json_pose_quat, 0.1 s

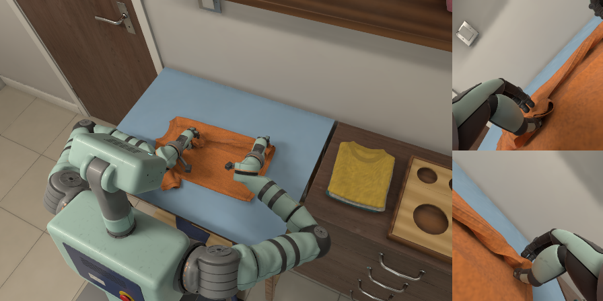R 600 -122 25, 47 3 -88, 88 5 47, 20, tips 13 23 104, 17 56 105, 3 55 105. L 528 120 26, 47 2 -88, -88 -4 -47, 20, tips 13 -23 104, 18 -55 105, 4 -55 105. Base. Camera -55 -434 1125, 45 32 -83, 46 -88 -10
{"right": {"position": [0.600, -0.122, 0.025], "rotation": [0.168, 0.666, 0.704, 0.177], "gripper": 0.020, "thumb": [0.013, 0.023, 0.104], "index": [0.017, 0.056, 0.105], "middle": [0.003, 0.055, 0.105]}, "left": {"position": [0.528, 0.120, 0.026], "rotation": [0.175, -0.702, 0.669, -0.169], "gripper": 0.020, "thumb": [0.013, -0.023, 0.104], "index": [0.018, -0.055, 0.105], "middle": [0.004, -0.055, 0.105]}, "base": [0.000, 0.000, 0.000]}

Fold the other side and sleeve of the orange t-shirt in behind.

{}
